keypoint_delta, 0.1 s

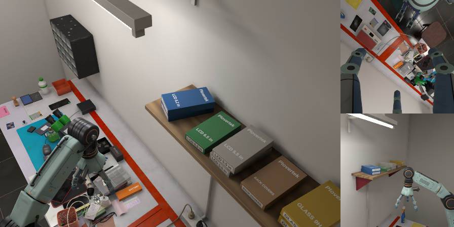R -273 934 680, 0 100 0, -79 0 61, 142, tips 0 -82 147, 71 41 147, -71 41 147. Camera 2267, 0 67 75, 100 0 0

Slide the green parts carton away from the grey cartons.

hold
